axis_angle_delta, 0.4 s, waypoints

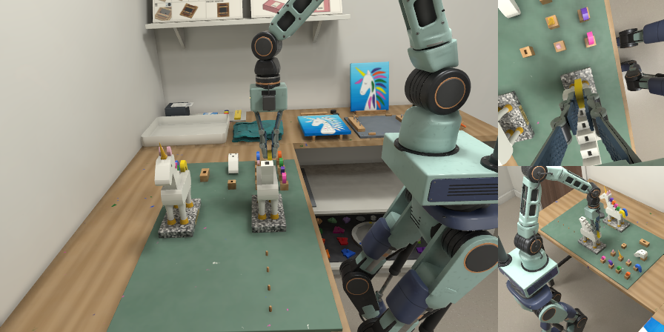R 428 -65 182, 0 0 -100, -100 -1 0, 11. Base. Camera 453 825 547, 3 -91 -42, -100 -2 -4

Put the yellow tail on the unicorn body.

position: 0.0 0.0 -0.8; gripper: 0.7
base: 0.0 0.1 0.0
